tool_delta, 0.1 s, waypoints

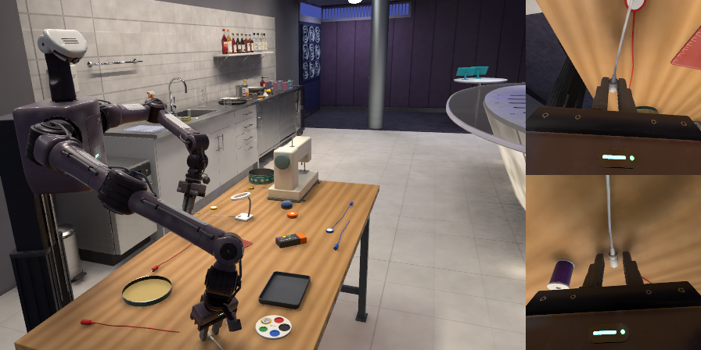R -165 713 943, -24 92 30, -77 0 -63, 28. L -323 617 1559, -23 91 -34, 83 0 -56, 13. Base. Camera 1531, -1 29 96, 100 3 0

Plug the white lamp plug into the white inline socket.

R500500500499500500472 L499500500500500501487 B500499500
